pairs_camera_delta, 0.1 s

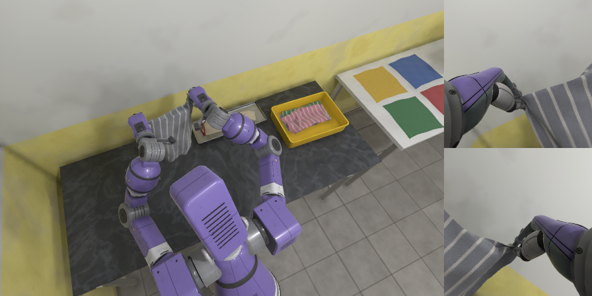R -130 -210 1051, -31 -7 95, -41 -89 -20, 0, tips 16 43 123, 22 56 126, 4 54 125, -12 49 122. L -329 -102 986, -31 -8 95, 40 89 21, 0, tips 16 -39 125, 22 -52 126, 4 -49 126, -13 -47 122. Base. Camera 1308, 0 -49 -87

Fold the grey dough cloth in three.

R: position x=+0 y=+0 z=+0 thumb thumb_x=+2 thumb_y=+16 thumb_z=-7 index index_x=-2 index_y=-13 index_z=-6 middle middle_x=+1 middle_y=-6 middle_z=-3 ring ring_x=+0 ring_y=+0 ring_z=+0 | L: position x=+0 y=+0 z=+0 thumb thumb_x=+2 thumb_y=-25 thumb_z=-10 index index_x=-3 index_y=+15 index_z=-6 middle middle_x=+1 middle_y=+9 middle_z=-4 ring ring_x=+0 ring_y=+0 ring_z=+0 | base forward=-16 left=-33 turn_left=-1.4
